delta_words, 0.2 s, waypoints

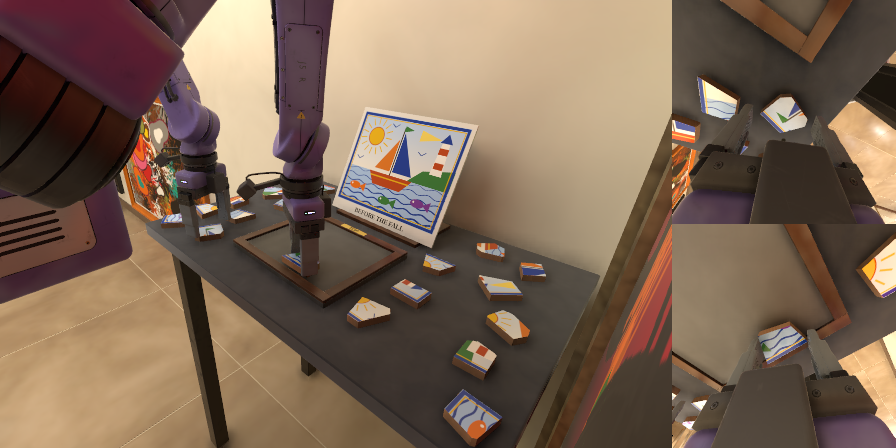R -51 338 555, 0 100 0, 32 0 -95, 65. L -268 348 710, 0 100 0, -43 0 -90, 85. Base. Camera 1179, 1 44 90, 100 -2 0

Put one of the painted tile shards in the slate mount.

R down 4 close 8 L down 7 B500500501
